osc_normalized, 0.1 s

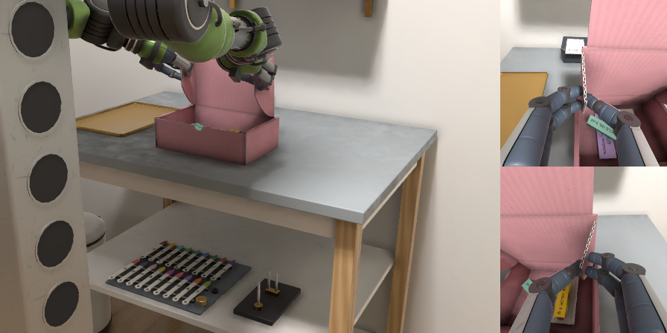R 491 -98 921, 84 9 -54, 12 -99 2, 0, tips 0 -6 144, 12 14 145, -12 8 146. L 492 94 920, 83 -8 -55, -11 -99 -2, 0, tips 0 7 144, 12 -9 146, -12 -7 146. Base. Camera -609 -677 1170, 83 45 -34, 48 -88 2

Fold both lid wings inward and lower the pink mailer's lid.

[-0.037, 0.000, -0.040, 0.002, -0.117, 0.003, 1.00, 0.000, 0.000, 0.000, 0.000, 0.000, 0.000, 0.000, 0.000, 0.000, -0.039, -0.001, -0.037, 0.003, -0.114, -0.006, 1.00, 0.000, 0.000, 0.000, 0.000, 0.000, 0.000, 0.000, 0.000, 0.000, 0.000, 0.000, 0.000]
